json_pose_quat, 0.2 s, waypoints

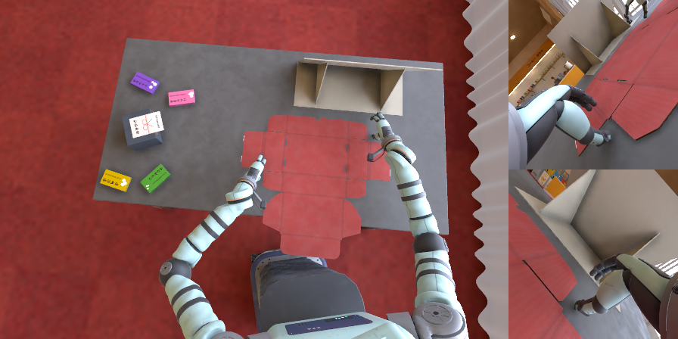R 656 -357 803, 35 -2 -94, 93 -7 35, 51, tips 13 8 104, 18 72 105, 4 72 105. L 562 90 801, 26 -15 -95, -83 47 -30, 50, tips 12 -9 104, 18 -72 105, 3 -72 105. Base. Camera 328 126 1886, 21 -1 -98, -14 -99 -2
{"right": {"position": [0.656, -0.357, 0.803], "rotation": [0.131, 0.719, 0.671, 0.123], "gripper": 0.051, "thumb": [0.013, 0.008, 0.104], "index": [0.018, 0.072, 0.105], "middle": [0.004, 0.072, 0.105]}, "left": {"position": [0.562, 0.090, 0.801], "rotation": [0.077, -0.497, 0.854, -0.132], "gripper": 0.050, "thumb": [0.012, -0.009, 0.104], "index": [0.018, -0.072, 0.105], "middle": [0.003, -0.072, 0.105]}, "base": [0.000, 0.000, 0.000]}

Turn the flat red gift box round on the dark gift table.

{"right": {"position": [0.657, -0.357, 0.798], "rotation": [0.131, 0.720, 0.671, 0.123], "gripper": 0.054, "thumb": [0.013, 0.006, 0.105]}, "left": {"position": [0.564, 0.090, 0.796], "rotation": [0.078, -0.498, 0.853, -0.132], "gripper": 0.054, "thumb": [0.013, -0.005, 0.104], "middle": [0.003, -0.071, 0.105]}}
